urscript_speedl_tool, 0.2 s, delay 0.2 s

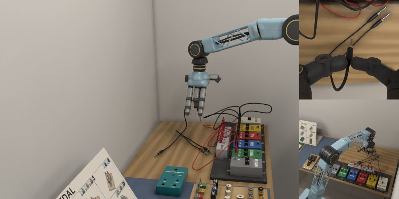R 206 537 1742, -4 100 -3, -32 -4 -95, 4, tips 0 -15 159, 30 107 171, 0 13 161, -30 103 173. Base. Camera 722, -1 27 96, 100 5 0

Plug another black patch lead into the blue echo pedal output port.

speedl(in_tool([-0.055, -0.072, -0.144, 0.02, -0.26, 0.10]), a=5)
rq_move(255)
set_thumb([0.000, 0.000, 0.000])
set_index([0.000, 0.000, 0.000])
set_middle([0.000, 0.000, 0.000])
set_ring([0.000, 0.000, 0.000])
set_base([0.000, 0.000, 0.00])
